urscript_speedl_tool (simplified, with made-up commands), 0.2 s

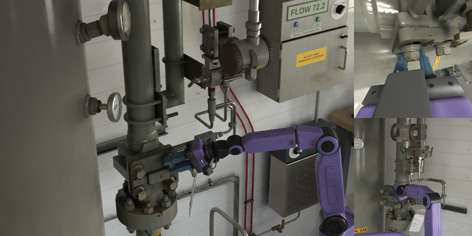R -50 972 1577, -92 37 12, 39 89 23, 31. Camera 2285, -1 46 89, 100 3 0

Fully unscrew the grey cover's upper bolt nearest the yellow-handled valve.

speedl(in_tool([-0.003, 0.006, 0.004, -0.23, 0.01, -0.14]), a=5)
rq_move(255)
